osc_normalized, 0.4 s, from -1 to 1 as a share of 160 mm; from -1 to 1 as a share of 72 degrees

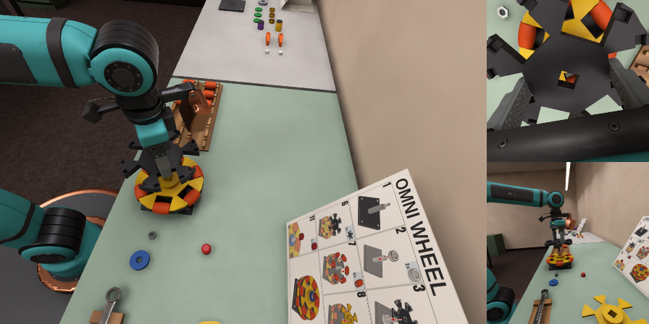R 425 71 155, 0 0 -100, -44 90 0, 86. Camera 590 -260 581, 3 60 -80, 100 2 5

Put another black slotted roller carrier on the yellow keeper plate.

[-0.004, 0.002, -0.236, 0.000, 0.001, 0.007, -0.38]
